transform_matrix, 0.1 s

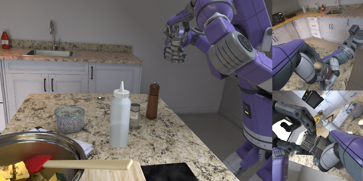R 364 -58 1231, -43 89 -15, 88 37 -29, 0, tips 16 39 120, 19 50 121, 5 45 120, -11 47 120. L 391 -80 1293, -18 -32 -93, -84 54 -2, 33, tips 15 -23 124, 24 -70 125, 7 -71 125, -11 -43 55. Camera 697 848 1353, -15 -94 -30, -99 13 8
right matrix: 0.201 0.882 -0.425 0.364 0.251 0.373 0.893 -0.058 0.947 -0.286 -0.147 1.231; gripper: 0.000; thumb: 0.016 0.039 0.120; index: 0.019 0.050 0.121; middle: 0.005 0.045 0.120; ring: -0.011 0.047 0.120
left matrix: -0.507 -0.843 -0.178 0.391 -0.780 0.537 -0.321 -0.080 0.366 -0.024 -0.930 1.293; gripper: 0.033; thumb: 0.015 -0.023 0.124; index: 0.024 -0.070 0.125; middle: 0.007 -0.071 0.125; ring: -0.011 -0.043 0.055

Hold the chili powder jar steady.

right matrix: 0.200 0.883 -0.424 0.365 0.252 0.372 0.893 -0.059 0.947 -0.286 -0.148 1.231; thumb: 0.020 0.071 0.104; index: 0.020 0.035 0.114; middle: 0.005 0.042 0.119; ring: -0.011 0.044 0.118
left matrix: -0.072 -0.981 -0.179 0.390 -0.939 0.127 -0.319 -0.079 0.336 0.145 -0.931 1.294; gripper: 0.018; thumb: 0.020 -0.065 0.105; index: 0.021 -0.047 0.117; middle: 0.006 -0.050 0.116
